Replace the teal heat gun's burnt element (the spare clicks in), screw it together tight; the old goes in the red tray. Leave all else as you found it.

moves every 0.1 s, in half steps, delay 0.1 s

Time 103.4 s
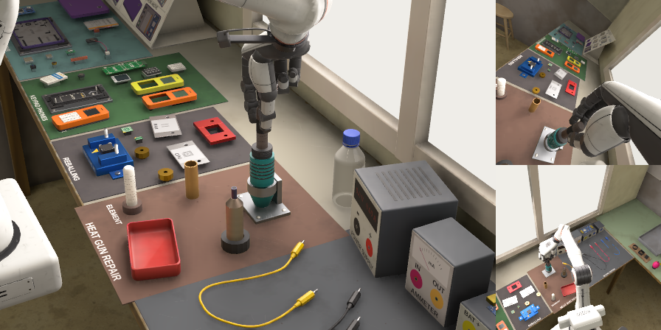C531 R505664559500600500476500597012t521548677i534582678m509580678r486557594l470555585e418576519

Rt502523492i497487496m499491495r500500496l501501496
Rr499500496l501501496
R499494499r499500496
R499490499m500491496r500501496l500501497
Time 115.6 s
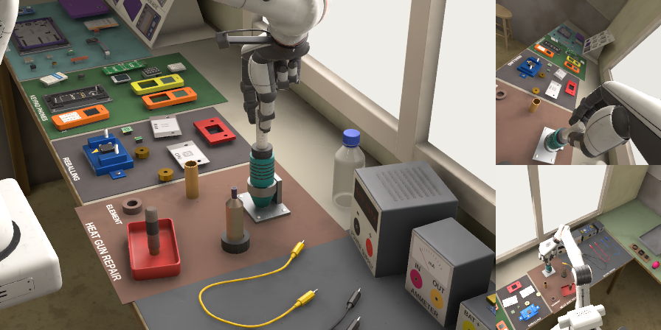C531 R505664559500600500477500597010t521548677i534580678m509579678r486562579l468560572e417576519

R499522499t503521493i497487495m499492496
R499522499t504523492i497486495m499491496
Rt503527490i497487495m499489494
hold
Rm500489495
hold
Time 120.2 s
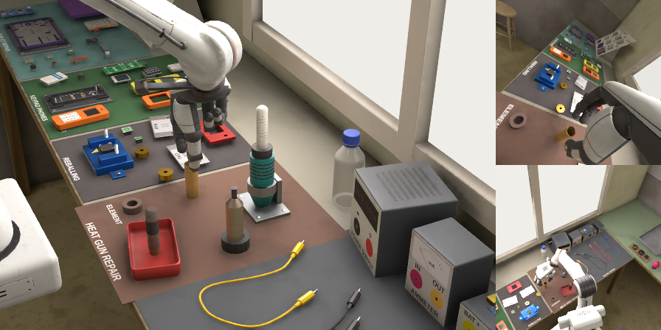C531 R471689568500600500477500597045t522533676i534600678m509599677r486557594l470556585e398570519

R499532499t499503500i500497500m500496500
R499530499i500497500m500496500
R499526499t500503500i500497500m500496500
R499518499t500503500i500497500m500496500
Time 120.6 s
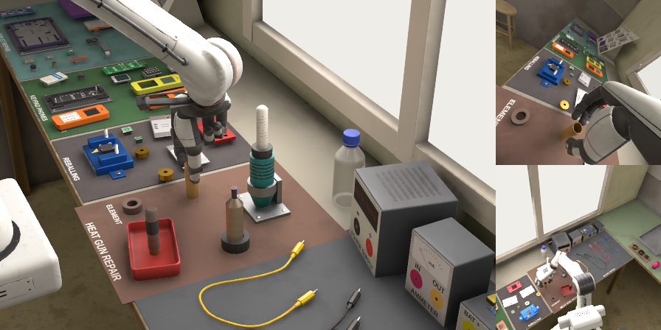C531 R471696568500600500477500597038t521536676i534597678m509595677r486557594l470556585e402571520

R499512499501498499500t500503500i500497500m500496500
Rt500503500i500497500m500496500
Rt500504500i500497500m500496500
Ri500497500m500496500
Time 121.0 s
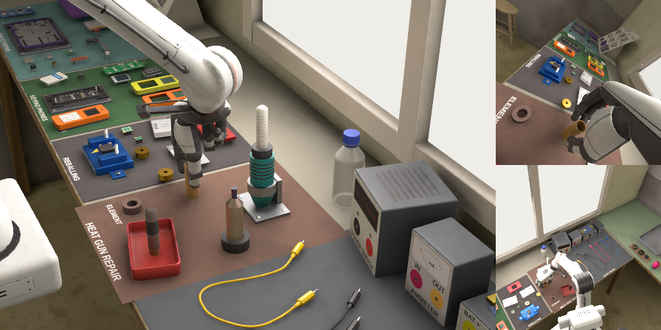C531 R471698568500600500476500597030t521540676i534593678m509589677r486557594l470556585e404571520

Rt500504500i500497500m500496500
Rt500504500i500497500m500496500
Ri500497500m500496500
Rt500499500i500497500m500501500
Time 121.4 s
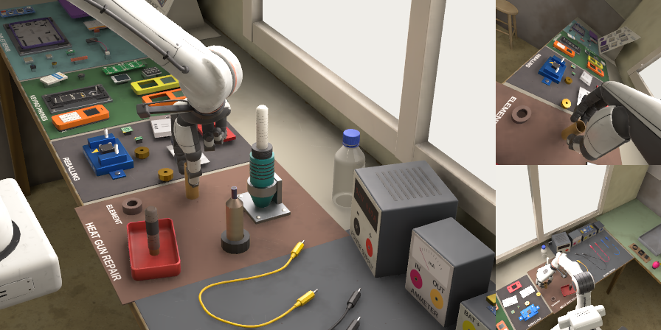C531 R471698568500600500476500597022t522544677i534589678m509585678r486557594l470556585e404571520

Ri500497500
Ri500496500
hold
Ri500496500
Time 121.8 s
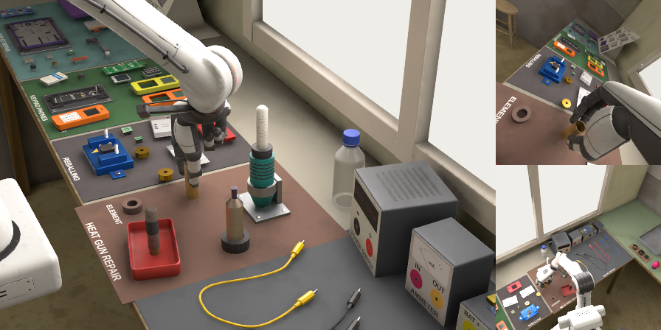C531 R471698568501600500476500597022t521543676i534585678m509586678r486557594l470556585e404571520

Rt500501500i500501500
Rt500505499i499500500m500498500r500500499l500500499
Rt500507498i499499499m500498499r500500496l500500496
Rt500504499
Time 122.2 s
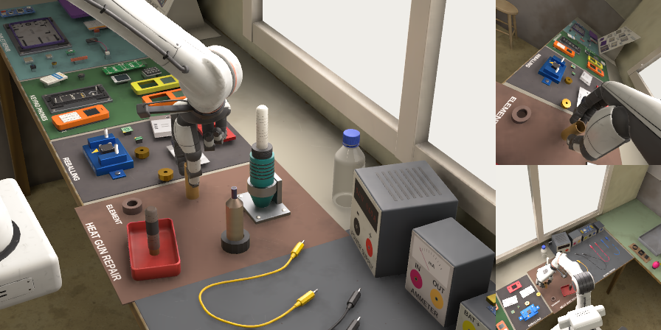C531 R471698568500600500476500597020t521544676i533585678m509585678r486557593l470556584e404571520

Rt501504499i500496499m500498499r500500496l501501496
R500496500t501505499r500500496l501501496
R500490500r500500496
R499474499t501506499r500501496l500501497
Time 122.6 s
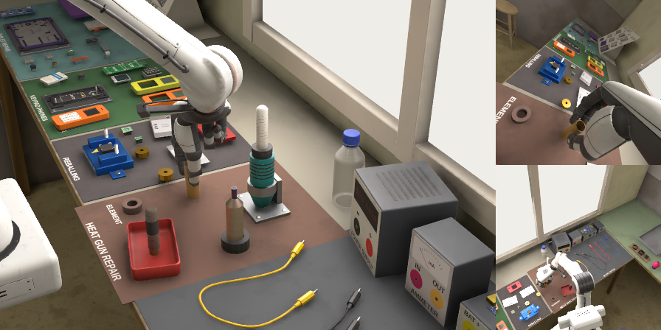C531 R471698568500600500476500597018t521545676i534584678m509585677r486557587l470557578e404571520

R499456499i499496499m499498499r500501496l500501497
R499434499m499497499r500501496l500501497
R499420499t501507498r499501497l500501497
R503412497t501508498i499495498r499501497
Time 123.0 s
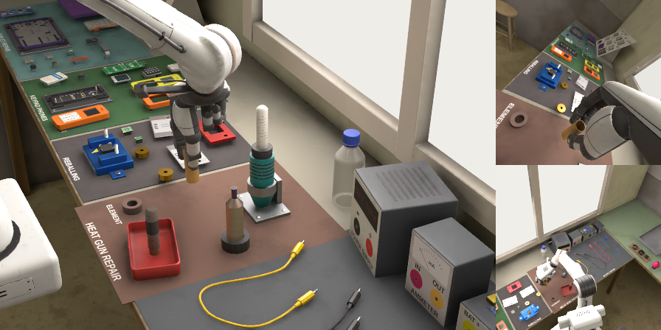C531 R471687568501600501476500597018t521545676i534584678m508584677r486558582l470558575e398570519

R511412495i499494498m500497499r499502498l500501498
R529416490
R544420486t501508498r500502499
R559422483
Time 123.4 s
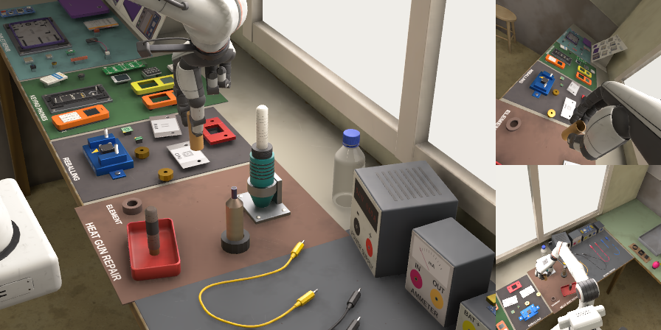C531 R475668567501600501476499597017t521546676i534584678m508584677r486559580l469559572e392568518

R567424481
R569426479
R569426479
R569426479
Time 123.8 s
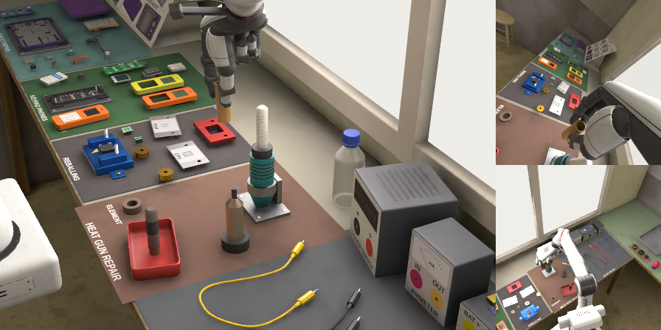C531 R489652563500600501476499597017t521546676i534584678m508584677r486560580l469559572e400570518

R567430481
R559452483
R547480486
R527508491
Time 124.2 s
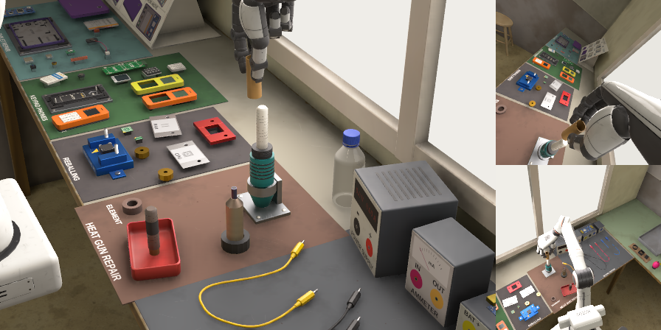C531 R503639559500600501476499597017t521546676i534584678m508584677r486560580l469559572e412574518

R509524497
R499520499
hold
hold
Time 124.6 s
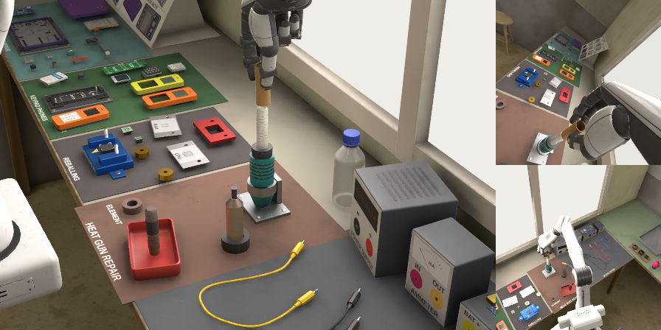C531 R505643559500600501476500597017t521546676i534584678m508584677r486560580l469559572e415575518

hold
R497510500
R494522500
R494532500
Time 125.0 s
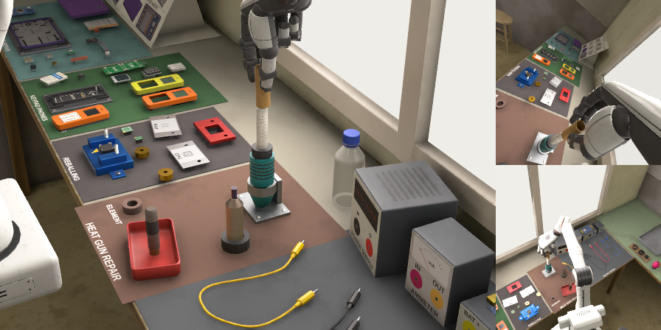C531 R505645559500600501476500597017t521546676i534584678m508584677r486560580l469559572e415575518

R497538500
R499548499
R499552499
R500550500
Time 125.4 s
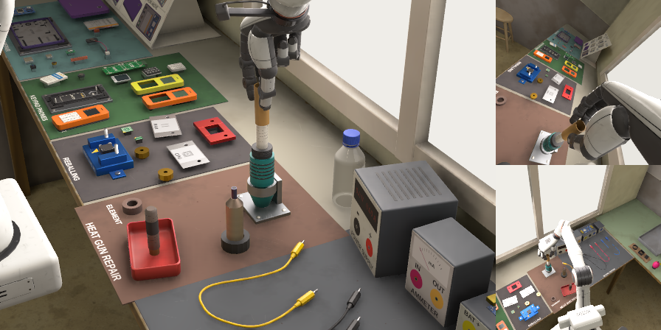C531 R505654559500600500476500597017t521546676i534584678m508584677r486560580l469559572e416575519

R500546500
R499538499
R497526500
R497512500
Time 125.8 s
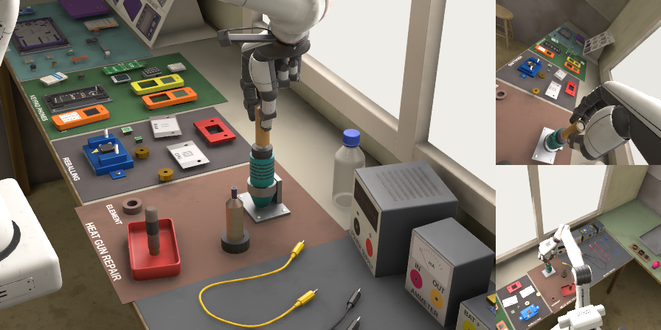C531 R505664559500600500476500597017t521546676i534584678m509584677r486560580l469559572e418576519

hold
R499498499
hold
Rt501506499i499495499m500499500
R499500499t500502500i500498500
Rt500499500i500501500m500501500
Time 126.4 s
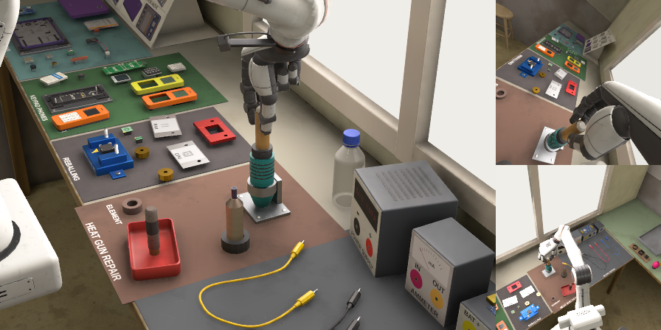C531 R505665559500600501476500597017t521545676i534584678m509584677r486560580l469559572e418576519

R497502500t500499500i500502500
R497500500t500498500i500502500m500502500
R497480500t500498500i500503500m500503500
R497456497t500495500i500507500m500507500r500499502l500499502
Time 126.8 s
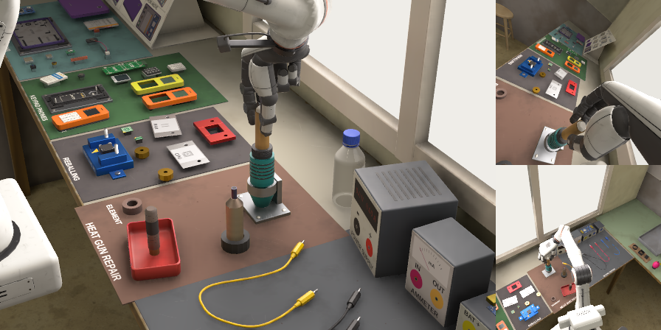C531 R505665559500600501476500597021t521543676i534586678m509585677r486560580l469559572e418576519

R497432494t500489500i500513500m500513500r500496504
R492424486t501485500i500516500m500517501r500498508l501497507
R481446457i500513500m500514501r500499506l501498505
R470480427r500500504l502497505
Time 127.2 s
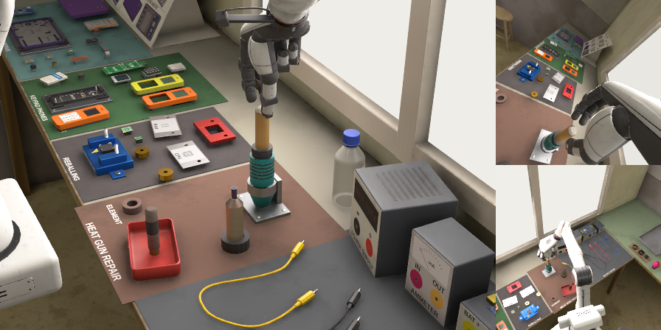C531 R505653558501600501476500597045t521533677i534599678m509599677r486557584l469557575e415575518

R465512410500502503500t500498500r500500503l501498504
R463528406r500500503
R466542411r500500503l500500502
R470554424r500500503l500501502
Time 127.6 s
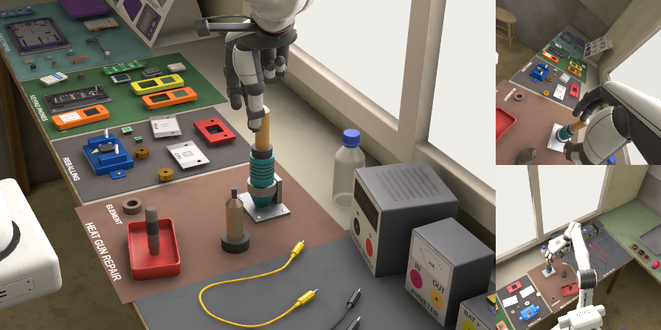C531 R498653540501600501477499597059t521526676i534606678m509607678r486557590l470554582e408572514

R480568450r500500503
R489580474l500501502
R495572491
R497554497
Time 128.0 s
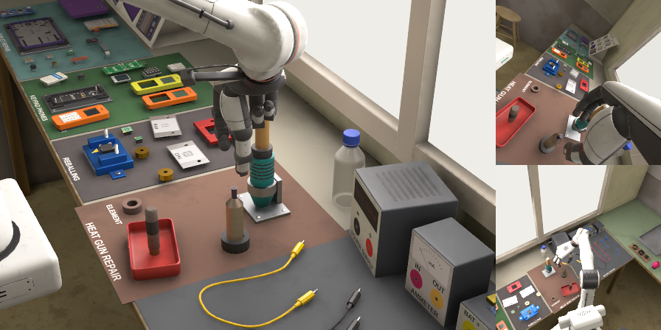C531 R494667529500600501477499597059t521526676i534606678m509607678r486557594l469555584e409573511

R497528500
R497508500
hold
hold
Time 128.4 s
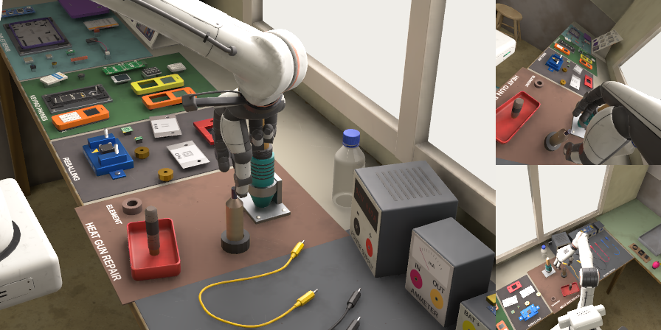C531 R494675528500600501477499597059t521526676i534606678m509607678r486557594l469555585e411574511

R496522498t500505500i500495500m500495500
R494546497
R494556497i500495500m500495500
R494556497t500504500i500495500m500495500
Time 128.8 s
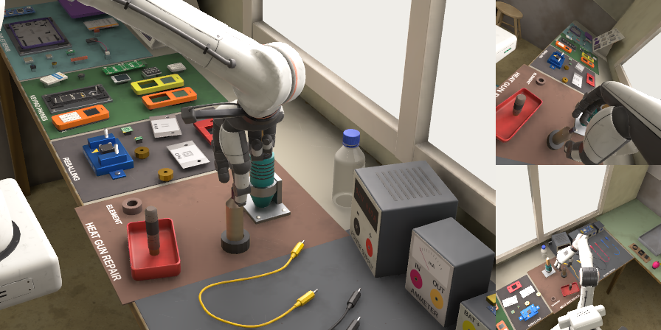C531 R493681528500600501477499597050t521530676i534602678m509602678r486557594l469555585e413574511

R496552498499500499500i500495500m500495500
R497548500t500504500i500495500m500495500
R500534500t500504500i500495500m500495500
R499522499t500504500i500495500m500495500
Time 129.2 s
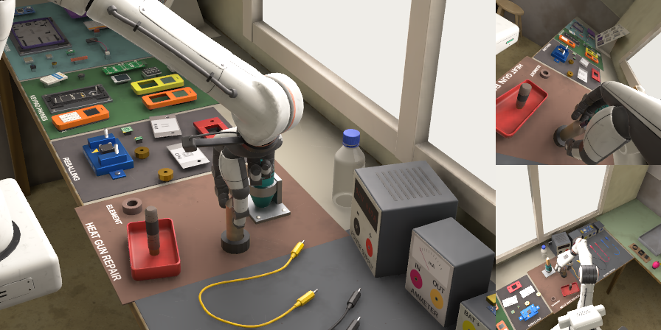C531 R493693528500600500477500597040t522534677i534596678m509596678r486557594l469555585e417576510

R497510500t500504500i500495500m500495500
Rt500504500i500495500m500495500
Rt500504500i500495500m500495500
Rt500505500i500495500m500495500
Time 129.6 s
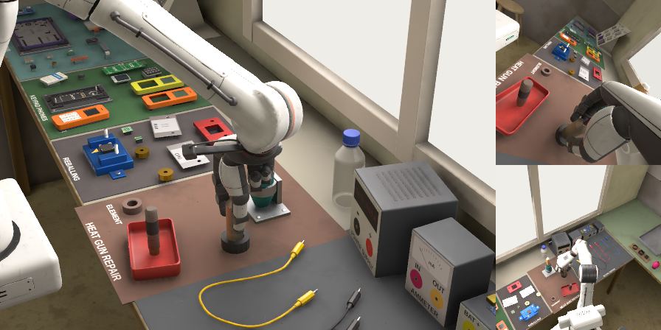C531 R493695528500600500477500597029t522539677i534589678m508590678r486557594l469555585e418577510

Rt499505500i500494500m500495500
Rt499500500i500499500m500494500
Rt501509498i499496499m500496498r500500499l501500499
Rt502519495i498492497m500493496r500500496l501501496
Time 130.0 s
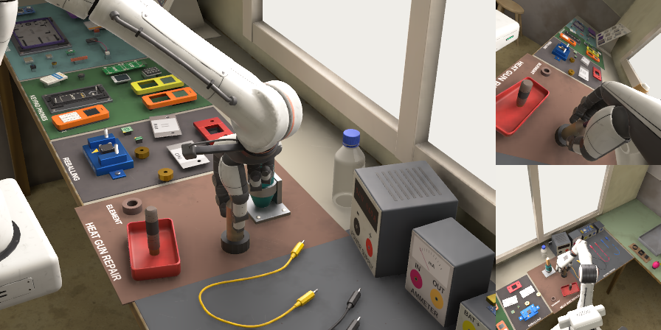C531 R493695528500600500477500597024t521540677i534586678m509585679r486557594l469555585e418577510

Rt502520494
Rt502517495r500500496l501501496
Rt502518495i498490497m500491496r500500496l501501497
R499496499r500500496l501501497
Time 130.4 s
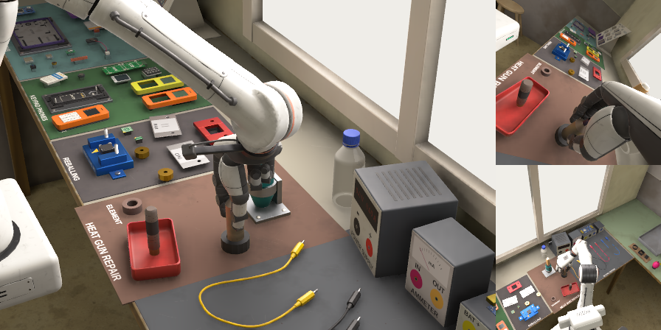C531 R493695528500600500477500597021t522544676i534586678m509586678r486557589l470557580e418577510

R499490499r500501496l500501497
R499474499r500501496l500500497
R497456500r499501496l500501497
R497436500
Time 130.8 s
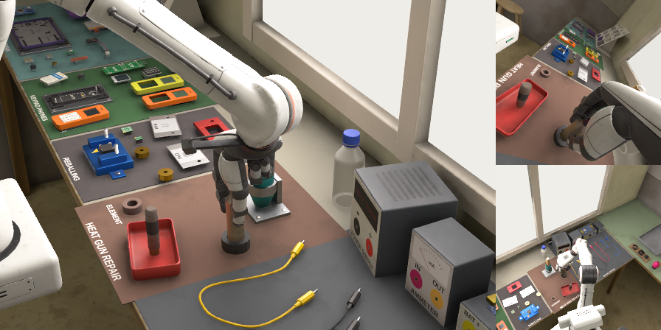C531 R493691528500600500477500597021t522544676i534586678m509586678r486558584l470558576e417576510

R499422501r499501497l500501497
R499416501t502520494i498488496m499489496r500502498l500501498
R497416500t502522493i498487495m499488495r500502498
R499416499t502525492i498486495r500502499
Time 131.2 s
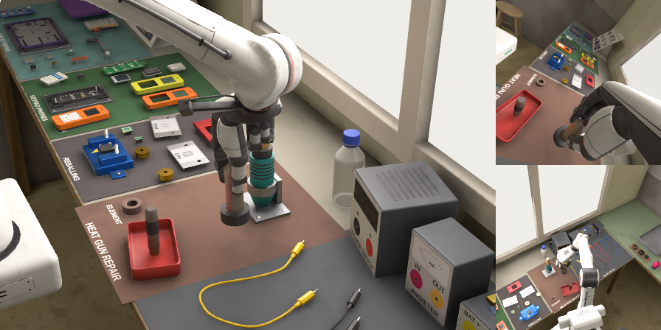C531 R493674528501600500477500597021t522544676i534586678m509585678r486559581l469559573e410573511

R499418499m500488495r499502499
R499416501
R499416501
R503418509
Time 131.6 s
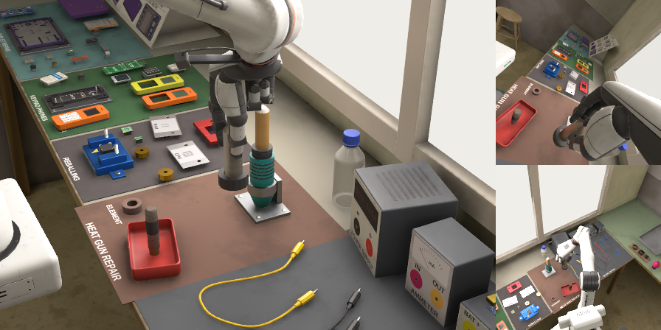C531 R493656528501600500477500597020t521544676i534585678m509585678r485561580l469560573e405571512

R508420520
R517434547
R526450569
R531464583
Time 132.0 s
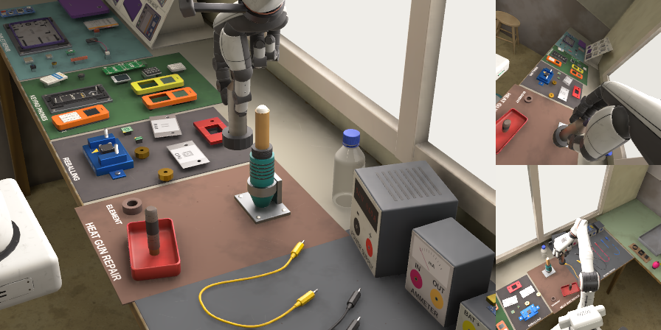C531 R495641535500600500477500597020t521544676i534585678m509585678r485561580l469560573e405571513

R534470586
R534476586
R530482576
R520498553t504525493
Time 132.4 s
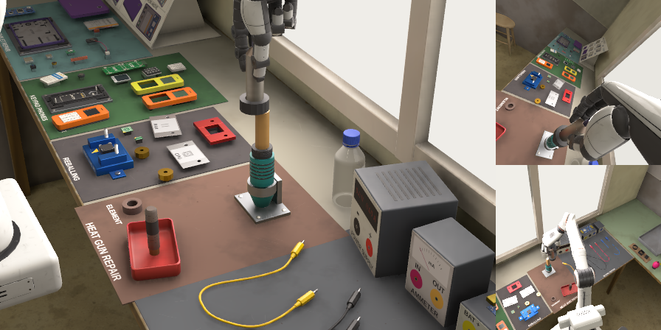C531 R503635553499600499476501597020t521544676i534585678m509585678r485561580l469560573e412574517

R510514529503500497500
R503514509
hold
hold
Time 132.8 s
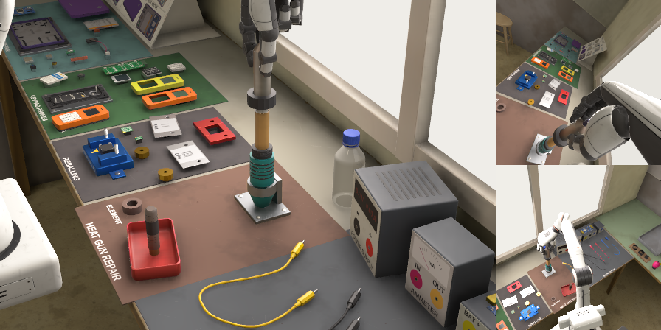C531 R505636559500600500476500597020t522544677i534585678m509585678r485561580l469560573e415575519

R499510499
R500520500
R501526501
R500528500
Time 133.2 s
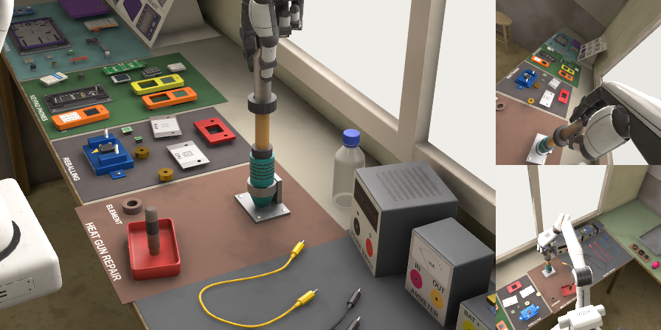C531 R506639559500600500477500597020t522544677i534585678m509585678r485561580l469560573e415575519

R499534499
R499540499
R497546500
R499550499
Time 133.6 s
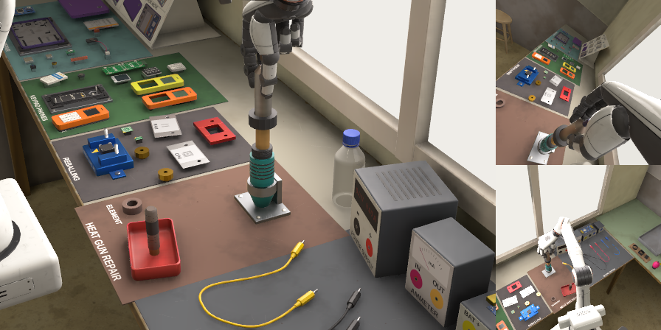C531 R506648559500600500477500597020t522543677i534585678m509585678r485561580l469560573e416575519

R500550500
R499546499
R497536500
R499526499
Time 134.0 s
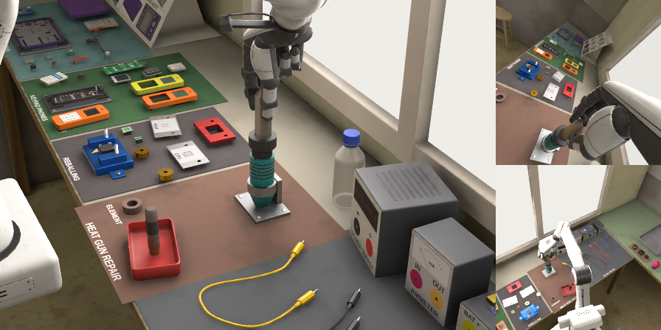C531 R506659559500600500477500597020t522543677i534585678m509585678r485561580l469560573e417576519

R499512499
R499502499
hold
hold
Rt501513497i498493498m499494498
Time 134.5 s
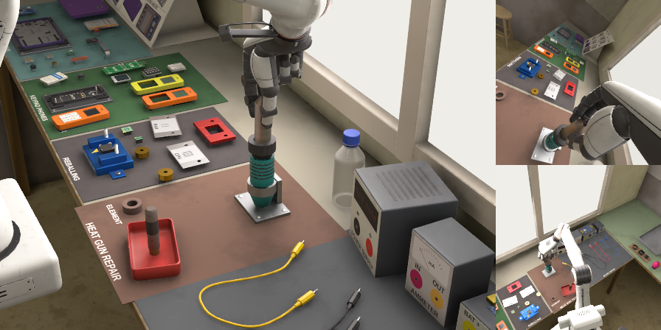C531 R506662559500600500477500597020t523544677i534586678m509584678r485561580l469560573e418576519

R497498500t500501500i500499500m500499500
Rt500499500i500501500m500501500
R500500500500500503500t500499500i500502500m501502500
R508508506497502514500t500499500i500502500m500502500
